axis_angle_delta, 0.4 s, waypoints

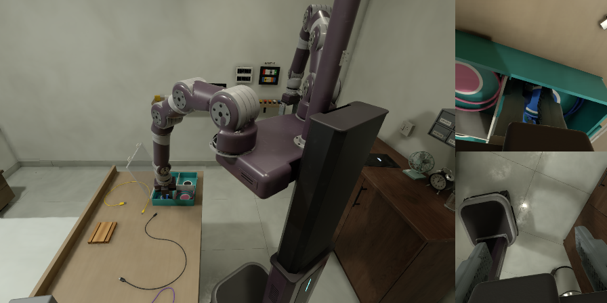R 343 -409 357, 0 0 -100, 0 -100 0, 94. L 457 261 29, 16 -9 -98, 44 90 -1, 19. Base. Camera -366 533 815, 67 -52 -53, -59 -81 4

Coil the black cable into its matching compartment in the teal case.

right position: 0.0 0.0 0.0; rotation: -0.25 -0.97 -0.03 0.1
left position: 0.0 0.0 0.6; rotation: -0.15 0.83 -0.54 0.3; gripper: 2.4
